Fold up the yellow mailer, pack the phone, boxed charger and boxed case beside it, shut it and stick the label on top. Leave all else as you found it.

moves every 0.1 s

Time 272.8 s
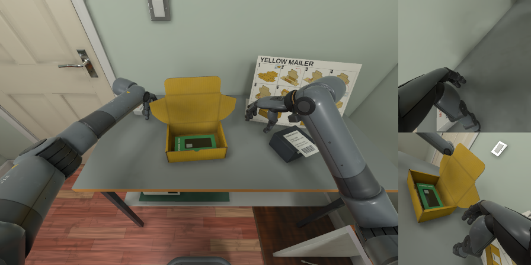C547 R560600356494600506438492578060t517509624i527585625m506585625r484585621e606601265 L443630413500600503475503403090t517507624i529400625m506400625r487460567e420576301 E500547

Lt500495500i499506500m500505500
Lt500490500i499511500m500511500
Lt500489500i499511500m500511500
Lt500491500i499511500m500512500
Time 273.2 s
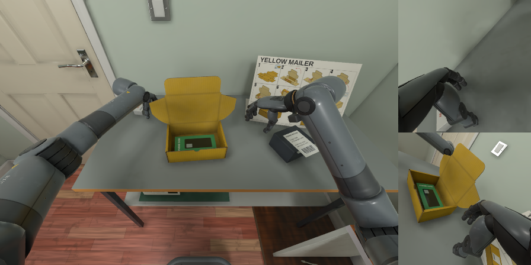C547 R560600356494600506438492578060t517509624i527585625m506585625r484585621e606601265 L443630413500600503475503403069t517496624i527411625m506410625r487460567e420576301 E500547

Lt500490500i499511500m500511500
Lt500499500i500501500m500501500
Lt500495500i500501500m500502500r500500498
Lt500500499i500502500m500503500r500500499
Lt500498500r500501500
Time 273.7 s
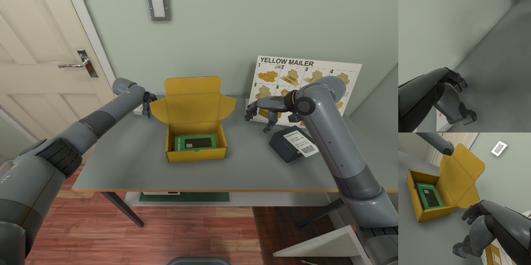C547 R560600356494600506438492578060t517509624i527585625m506585625r484585621e606601265 L443630413500600503475503403057t517490624i527417625m506417625r487460566e420576301 E500547

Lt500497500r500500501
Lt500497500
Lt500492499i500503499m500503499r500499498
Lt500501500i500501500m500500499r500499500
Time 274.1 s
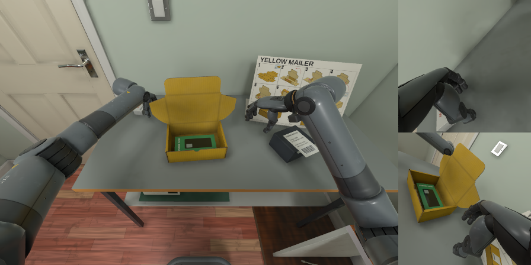C547 R560600356494600506438492578060t517509624i527585625m506585625r484585621e606601265 L443630413500600503475503403050t517487624i527420625m506420625r487460566e420576301 E500547

Lt499500500m500499500r500500501
hold
hold
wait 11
L499486500t500505500i501494500m500495500
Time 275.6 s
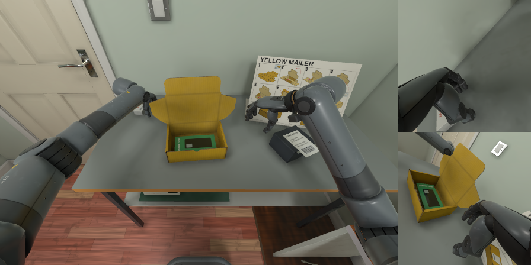C547 R560600356494600506438492578060t517509624i527585625m506585625r484585621e606601265 L443630413500600502475502403050t516487624i527420625m506419625r487460567e420576301 E500547

L495474502501499500500t500511500i501489500m500489500
L481475507504498499500t500516500i502484500m500484500
L468484512508497498500t500516500i501485500m500484500
L466491514509497497500
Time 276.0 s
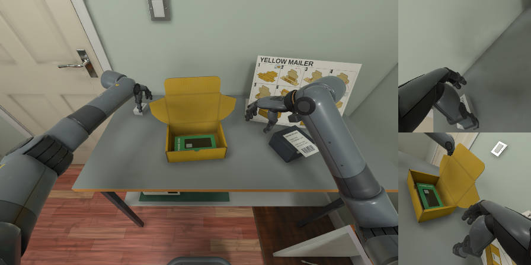C547 R560600356494600506438492578060t517509624i527585625m506585625r484585621e606601265 L433620417502599511479511403086t516504624i528402625m506402625r487460567e417574301 E500547

L473496511507497498500
L485499506
hold
L501499500501500500500
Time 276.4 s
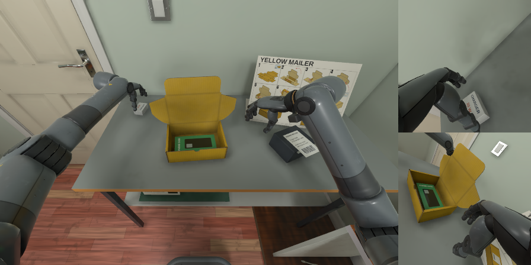C547 R560600356494600506438492578060t517509624i527585625m506585625r484585621e606601265 L428620420503599515481516403091t516507624i528400625m506399625r487460567e416573300 E500547

hold
hold
L498513501
L497524501
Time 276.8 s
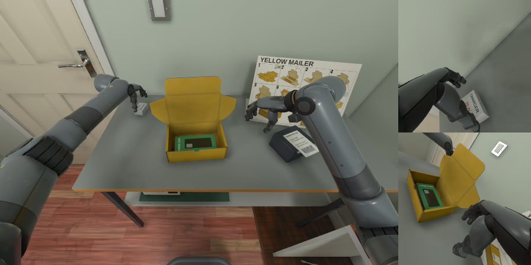C547 R560600356494600506438492578060t517509624i527585625m506585625r484585621e606601265 L427623420503599516481516403091t516507624i528400625m506399625r487460567e417574300 E500547

L498526500
L499521500
L500512499
L500503500
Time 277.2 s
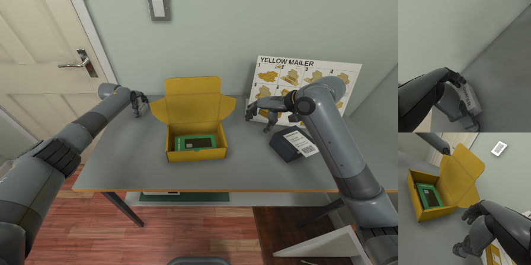C547 R560600356494600506438492578060t517509624i527585625m506585625r484585621e606601265 L427631420503599516481516403091t516507624i528400625m506399625r487460567e420577301 E500547

hold
hold
Lt501498500i500502500m500502500
Lt501492500i499507500m500508500
Lt500489500i499511500m500512500
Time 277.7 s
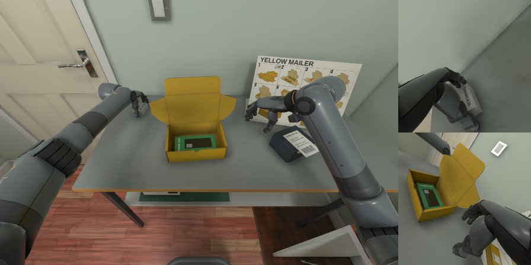C547 R560600356494600506438492578060t517509624i527585625m506585625r484585621e606601265 L427631420503599516481516403085t517504624i528403625m506402625r487460567e420576301 E500547

Lt500490500i499510500m500512500
Lt500490500i499510500m500512500
Li500504500m500506500
Lt500496500i500499500m500500499r500500499
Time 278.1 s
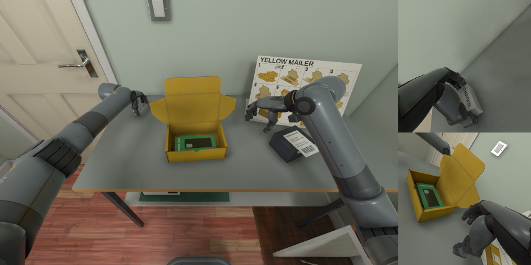C547 R560600356494600506438492578060t517509624i527585625m506585625r484585621e606601265 L427631420503599516481516403067t517496624i527412625m506413625r487460567e420576301 E500547

Lt500491500i500501500m500501499r500500497
Lt500488500i500503500m500504499
Lr500500497
Lt501488500i500506500m500507500r500500497
Lm500508500r500500497
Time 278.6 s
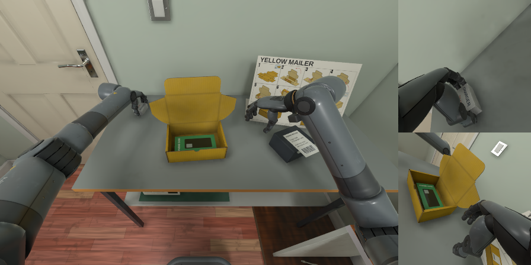C547 R560600356494600506438492578060t517509624i527585625m506585625r484585621e606601265 L427631420503599516481516403066t516494624i527411625m506411624r487460563e420576301 E500547

Lr500500497
Lr500500497
hold
Lr500499497
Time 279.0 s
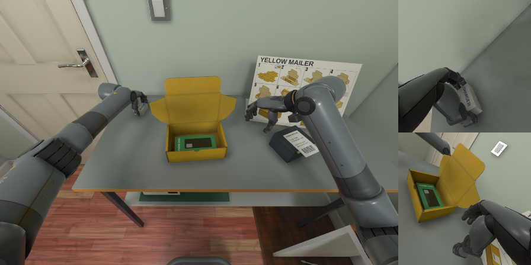C547 R560600356494600506438492578060t517509624i527585625m506585625r484585621e606601265 L427631420503599516481516403066t517495624i527412625m506412625r487459559e420576301 E500547

hold
hold
L500496499r500499499
L500490499e492495498
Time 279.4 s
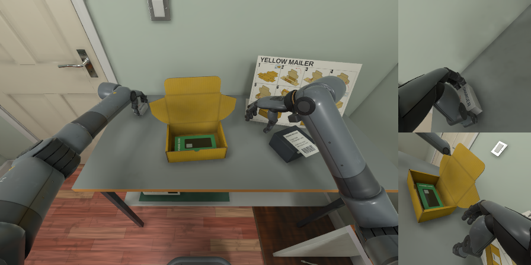C547 R560600356494600506438492578060t517509624i527585625m506585625r484585621e606601265 L427630420503599516481516403066t517495624i527412625m506412625r487458557e420576301 E500547

L499483500
L499476500
L500469499
L500462499
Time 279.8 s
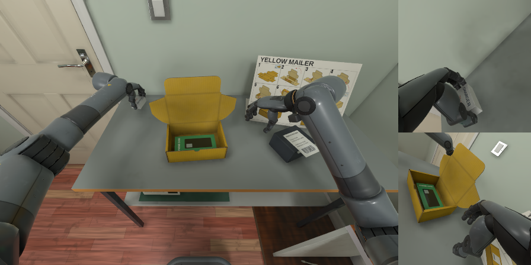C547 R560600356494600506438492578060t517509624i527585625m506585625r484585621e606600265 L427618420503599516481516403066t517495624i527412625m506412625r487458557e415573300 E500547

L501460494
L501462487500499500500
L502476471500498500500
L504489456500497499500
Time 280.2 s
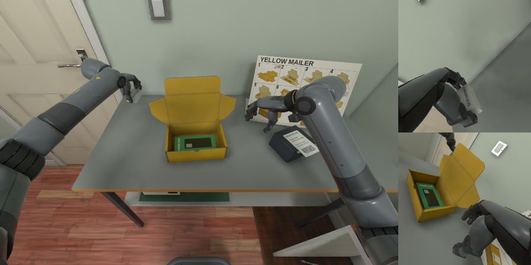C547 R560600356494600506438492578060t517509624i527585625m506585625r484585621e606600265 L428605411502599517483517403066t517495624i527412625m506412625r487458557e406570294 E500547

L505497448500497499500e461505459
L505499445500496499500e465502458
L506500445499496499500e470499459
L506500447499497500500e474495460
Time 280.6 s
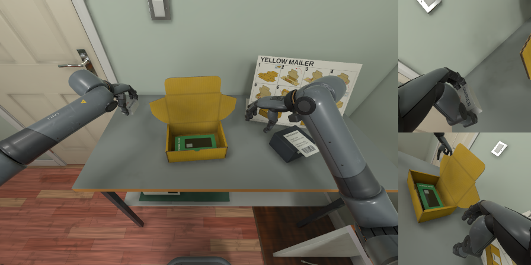C547 R560600356494600506438492578060t517509624i527585625m506585625r484585621e606600265 L430603387502598517489517402066t517495624i527412625m506412625r487458557e390571276 E500547

L505501447499497500500
L505501446499496499500
L505500446499496499500
L505500446499496499500
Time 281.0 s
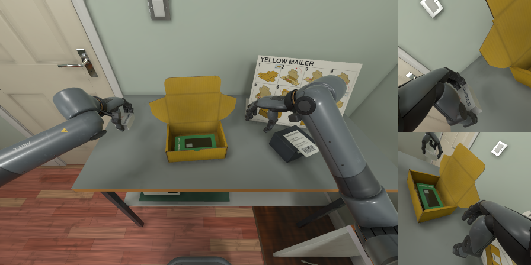C547 R560600356494600506438492578060t517509624i527585625m506585625r484585621e606600265 L433603364501598517494517402066t517495624i527412625m506412625r487458557e381567258 E500547

L507500447499496500500
L513500451499496500500
L528500469499496500500
L543500488499496500500
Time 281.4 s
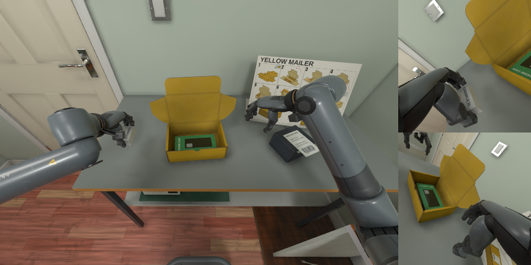C546 R560600356494600506438492578060t517509624i527585625m506585625r484585621e606600266 L442603347500599517500517401066t517495624i527412625m506412625r487458557e378562248 E500547

L553499502499496500500
L555499508499497500500e526535553
L554499508499497500500e532529553
L554498507500497500500e537525550
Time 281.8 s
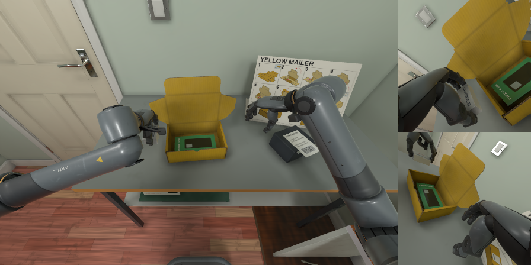C547 R560600356494600506438492578060t517509624i527585625m506585625r484585621e606600265 L465603349499599516506516401066t517495624i527412625m506412625r487458557e389578268 E500547

L555499508500498500500e541521548
L554500509500498500500e543515544
L552503511e544511538
L550505513e543507531
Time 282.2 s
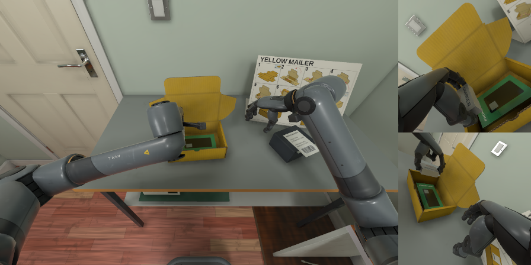C547 R560600356494600506438492578060t517509624i527585625m506585625r484585621e606600265 L488604354498599516509516402066t517495624i527412625m506412625r487458557e408585288 E500547

L545512513e539506524
L536520511e531507515
L520530507e516509503
L506535503
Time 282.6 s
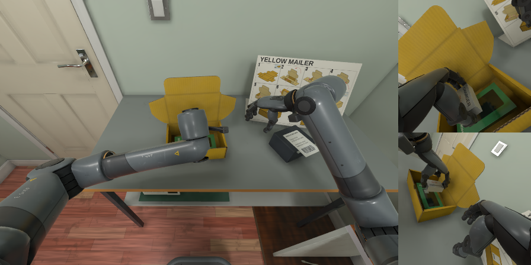C547 R560600356494600506438492578060t517509624i527585625m506585625r484585621e606601265 L501614358498599515509516402066t517495624i527412625m506412625r487458557e421588295 E500547

L499532501
L498523500
L499516500
L500512500
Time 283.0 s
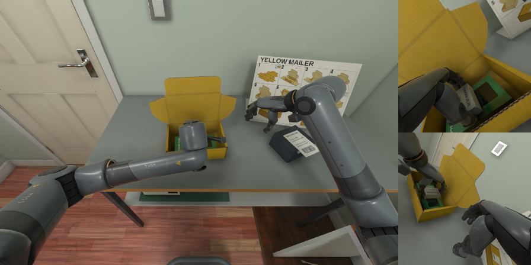C547 R560600356494600506438492578060t517509624i527585625m506585625r484585621e606600265 L501624358498599516509516402066t517495624i527412625m506412625r487458557e421591292 E500547

L500506500
hold
L499501499
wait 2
Lt500490500i500505500m500505499
L499500500t500496500i500502500m500502500
L499498500t500501500i500499500m500499500
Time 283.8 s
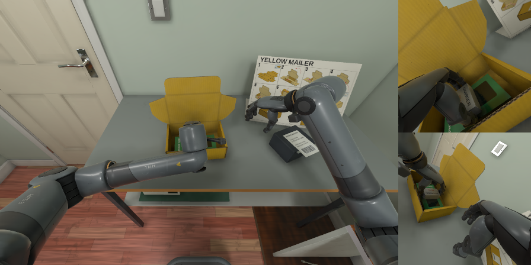C547 R560600356494600506438492578060t517509624i527585625m506585625r484585621e606601265 L501625358499599516509516402067t517495624i527412625m506412625r487458557e421592292 E500547

L500496500t500501500i500499500m500499500
L500489500t500502500i500498500m500498500
L500481499t500502500i500497500m500498500
L500475498t500503500i500496500m500496500e499490507
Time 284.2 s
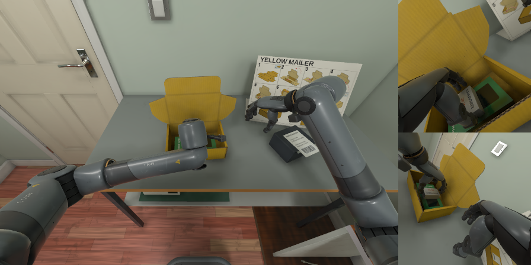C547 R560600356494600506438492578060t517509624i527585625m506585625r484585621e606600265 L501620358499599516509516402071t517497624i528409625m506410625r487458557e421591292 E500547

L500474497t500503500m500496500r500501503
L500475498r500501505
L501480498r500501505
L501489499r500501506
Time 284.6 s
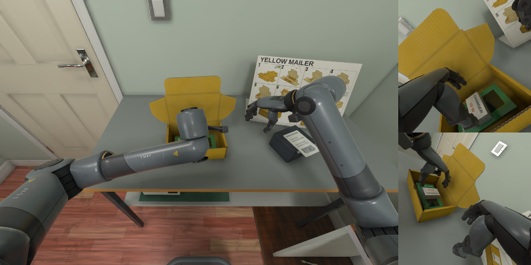C547 R560600356494600506438492578060t517509624i527585625m506585625r484585621e606600265 L501610357499599516509516402077t516500624i528407625m506406625r487459561e421588295 E500547

L500496500r500501505
hold
hold
hold
Lt500502500i500498500m500499500r500500501
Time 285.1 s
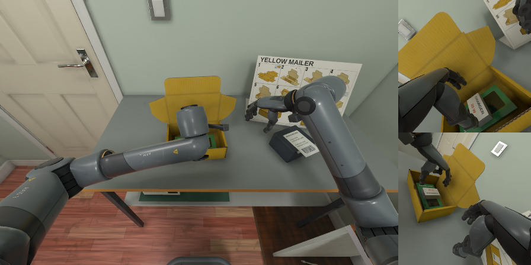C547 R560600356494600506438492578060t517509624i527585625m506585625r484585621e606600265 L501609357499599516509516402078t516500624i528406625m506406625r487460566e421587295 E500547

Lt500505500i501494500m500496500r500502513
Lt501509499i501490499m500491500r500489539
Lt501510499i501490499m500489500r497454553
Lm500491500r495436540
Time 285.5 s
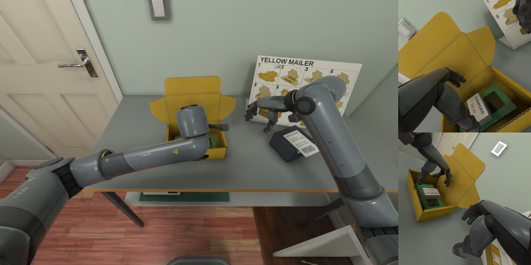C547 R560600356494600506438492578060t517509624i527585625m506585625r484585621e606600265 L501609357499599516509516402096t517510623i529395624m506396625r486437616e421587295 E500547

Lt500504499r495444516
Lr497472500
Lt500501500r499489498
hold
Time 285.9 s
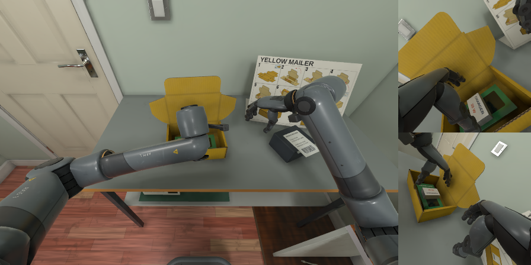C547 R560600356494600506438492578060t517509624i527585625m506585625r484585621e606600265 L501609357499599516509516402096t517513622i529394623m506393625r482394621e421587295 E500547

R500499501499501501500t500504500i500497500m500496500r500497500 L497499499500500499500t500491502i499507502m500503500r500503500
R499497506496503507500t500510500i499492500m500491500r501491500 L484497497500500493500t500488502i499513502m500509500r501510500
R498495512494505513500t500512500i499489500m500488500r501488500 L470494495500501486500t500486502i499515501m500511500r501512500
R497494514493506515500t500501500i500499500m500499500r501494500 L463492494499501483500i499510500m500511500r501511500
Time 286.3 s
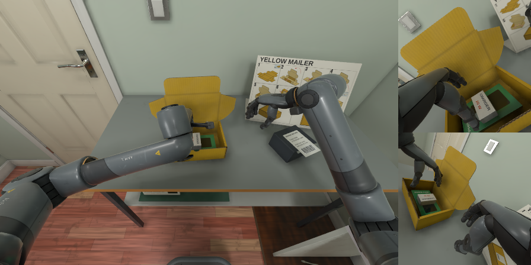C547 R559599359481598500444489582041t517518624i526576625m506575625r485575621e604601267 L493607356512598516510514402079t517501624i528409625m506402625r483404621e412589289 E500547

R497495513493507515500t501509499i500495499m500497499r500495500 L460492494499501482500i499508499m500511500r501512500e455498459
R498495513493507515500t500501500i500496500m500497500 L461492494500501482500t500498500i499510500m500512500r501512500
R499496513492506516500t500503500 L462492494500501482500i499511500m500512500r501512500
R499495514492506516500t500505499i500497500m500498500 L462492495499501482500t500498498i499512500m500512500r501512500
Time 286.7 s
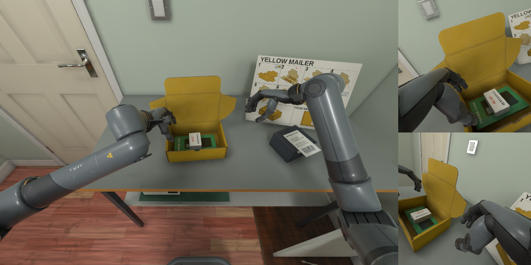C547 R558596365458590492455487588036t517521624i526573625m506573625r485572621e600602272 L477603353539591515512511401062t517497624i527420625m506417625r484419621e394587269 E500547

R497496513493507515500t501518496i499491498m500495498 L461492498499501483500t500494499i499510500m500512500r501511500
R497497513493507514500t500501500i500499500m500499500 L462492502500501483500t500491500i499506500m500505500r500505500
R497499513493507515500t500495501 L463492505500501482500t499490500m500506500r500503500
R498500513493507515500 L463492508499501482500t499489500
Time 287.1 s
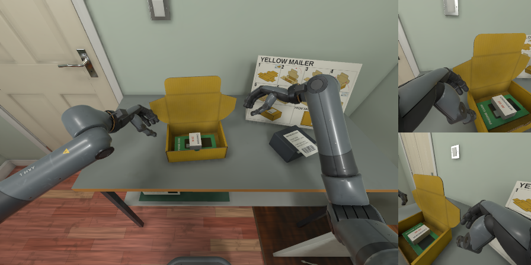C547 R556595371437577488468488594030t517524623i526571625m506571625r485572621e596603275 L461599354562578513512507401044t517487624i526428625m506426625r485427621e384581251 E500547

R497501513493506515500i500502500 L463492510499501483500t500490500
R496501513493506515500 L465492512500501483500t500498499i500503499m500502499r500501500
R496502513493507515500 L469493514500501482500t500498500i500500499m500500499
R496503513492507515500 L480496520499501482500t500498500
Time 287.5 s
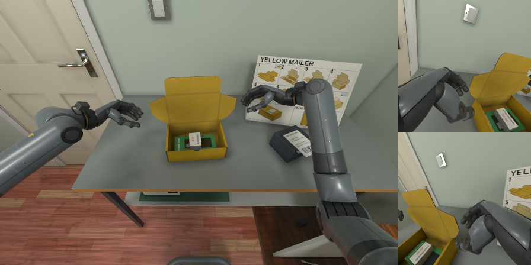C547 R553595377420559488480493598034t517522624i526572625m506572625r485572621e591604277 L447594360580558511511504401036t517482624i526429624m506428624r485428621e381575245 E500547

R496504513492507515500 L492500526499501483500i500499500m500499500
R496504513493507515500 L501503529499501484500
R495504512494506514500 L505504526499501487500
R497502507496503508500 L505503514500501493500
